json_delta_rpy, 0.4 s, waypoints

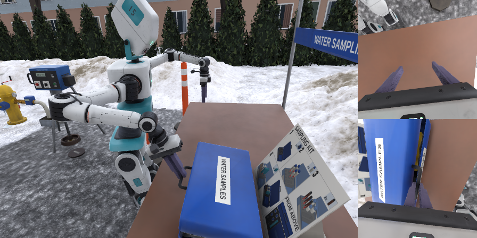R 259 -540 122, 41 -3 -91, -88 25 -40, 12. L 504 238 158, 0 0 -100, 30 95 1, 100. Base. Camera 219 -1205 667, 6 91 -42, 100 -8 -5

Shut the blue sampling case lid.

{"right": {"position": {"x": -4.4, "y": -1.1, "z": -5.0}, "rotation": {"roll": -0.1, "pitch": 0.8, "yaw": -0.5}, "grip": 0.08}, "left": {"position": {"x": -0.4, "y": 0.0, "z": 0.3}}}
